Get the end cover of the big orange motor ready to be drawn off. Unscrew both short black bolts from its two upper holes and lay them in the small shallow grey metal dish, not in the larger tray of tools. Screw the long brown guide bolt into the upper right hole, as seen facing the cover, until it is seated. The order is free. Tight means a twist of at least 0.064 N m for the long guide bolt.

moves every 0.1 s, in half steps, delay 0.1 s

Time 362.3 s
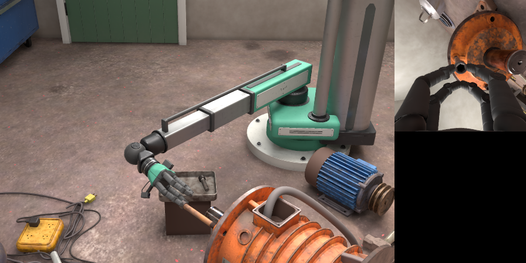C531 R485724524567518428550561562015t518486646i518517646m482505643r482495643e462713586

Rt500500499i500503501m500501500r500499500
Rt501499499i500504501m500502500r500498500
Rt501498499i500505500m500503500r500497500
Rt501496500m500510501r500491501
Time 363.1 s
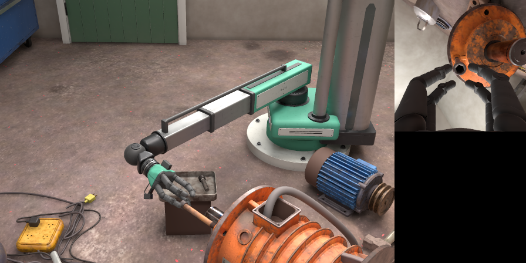C531 R485724524567518428556552565030t518476646i518523647m482518646r482482645e462713586

R500502502484494520500i500499499
R505506508458486553500t500501500m500502500
R507510509438480573500
R505514508432478580500
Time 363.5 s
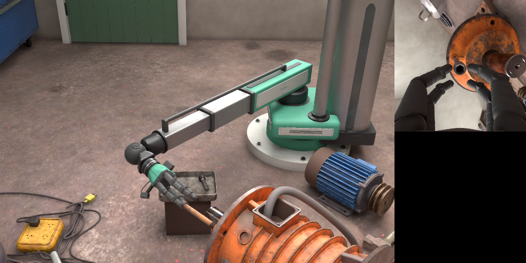C531 R486725525567520429534577554028t518478646i518522646m482521646r482478646e462713586

R501518506431476582500
R498514504433474582500
R496516502433472582500
R494516499433470582500
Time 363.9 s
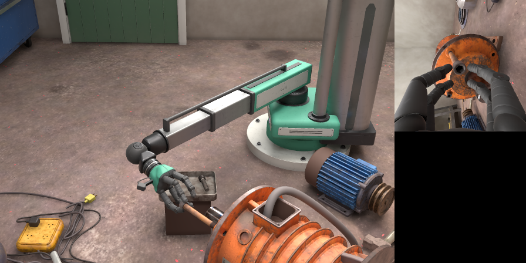C531 R486729526566526429471595507028t518478647i518522646m482522646r482478646e463713587

R492514497433470582500
R489510495432468580500
R487508493430466580500
R487506491430466578500
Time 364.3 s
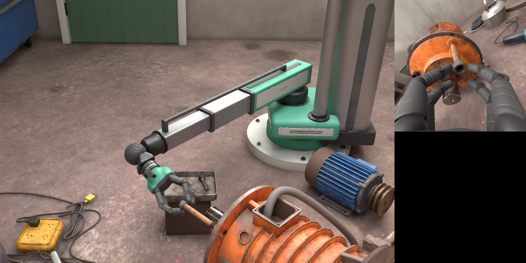C531 R484732525565531431427551454028t518478647i518522646m482522646r482478646e462713586

R487502489430466576500
R487500487428466574500
R489498487428466574500
R490494487426466575500
